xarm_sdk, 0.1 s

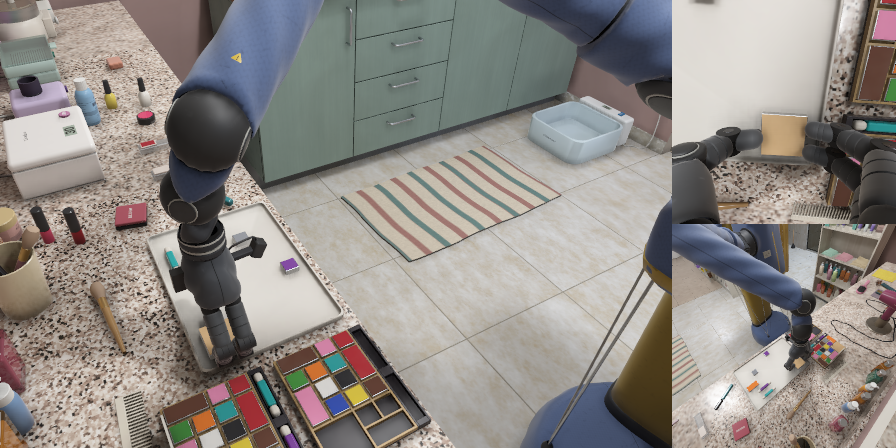R 733 -557 19, 0 0 -100, 24 97 0, 47, tips 0 -36 160, 15 33 160, -15 33 160. Base. Camera 966 -56 667, -53 -56 -64, -73 68 0
arm.set_servo_cartesian([733.1, -557.3, 18.8, -179.9, 0.3, 165.9])
arm.set_gripper_position(263)
arm.move_thumb(0.0, -36.4, 159.8)
arm.move_index(15.2, 33.4, 160.4)
arm.move_middle(-15.2, 33.2, 160.3)
base.move(0.0, 0.0, 0.0)

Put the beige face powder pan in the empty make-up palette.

arm.set_servo_cartesian([733.0, -550.8, 33.9, -179.5, 0.0, 165.9])
arm.set_gripper_position(178)
arm.move_thumb(0.0, -30.2, 156.9)
arm.move_index(15.2, 28.4, 159.1)
arm.move_middle(-15.2, 27.4, 158.3)
